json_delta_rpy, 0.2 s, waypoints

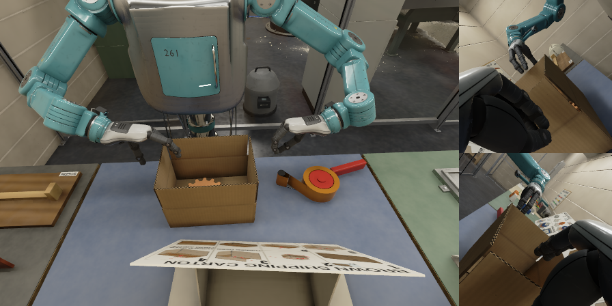R 419 -61 185, 4 41 -91, 9 91 41, 96, tips 15 -12 123, 21 102 125, 4 107 126. L 380 267 161, 6 -47 -88, -10 88 -47, 0, tips 15 -41 123, 20 -54 124, 4 -56 124. Base. Camera 839 125 616, -70 0 -71, 2 100 -2

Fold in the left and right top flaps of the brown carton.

{"right": {"position": {"x": 0.2, "y": 0.2, "z": 0.2}, "rotation": {"roll": 0.1, "pitch": -0.1, "yaw": 0.0}, "thumb": {"thumb_x": 0.0, "thumb_y": -0.2, "thumb_z": 0.4}, "index": {"index_x": 0.3, "index_y": 4.7, "index_z": -1.5}, "middle": {"middle_x": 0.0, "middle_y": 0.7, "middle_z": -0.2}}, "left": {"position": {"x": 0.1, "y": 0.4, "z": -3.2}, "rotation": {"roll": 0.4, "pitch": -0.1, "yaw": -0.1}, "grip": 0.08, "thumb": {"thumb_x": -0.4, "thumb_y": 5.4, "thumb_z": 2.1}, "index": {"index_x": 0.5, "index_y": -4.1, "index_z": 1.2}, "middle": {"middle_x": -0.4, "middle_y": -2.4, "middle_z": 1.1}}, "base": {"forward": 0.0, "left": 0.2, "turn_left": 0.0}}
